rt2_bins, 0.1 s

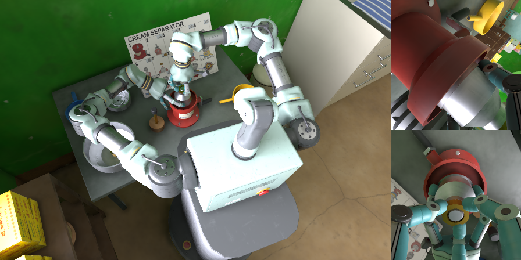R 443 44 199, 0 1 -100, -51 86 1, 27, tips 0 -21 145, 19 7 145, -17 16 146. L 448 50 122, -40 -77 -49, 67 -61 42, 115, tips 0 43 153, 97 -56 128, -34 -26 148. Base. Camera -196 236 1055, 45 -18 -88, -33 -94 3

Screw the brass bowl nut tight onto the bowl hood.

0 128 128 128 127 129 122 233 128 129 127 128 129 128 128 127 127 128 128 128 128 128 128 76 128 128 128 128 128 128 128 128 128 128 128 128
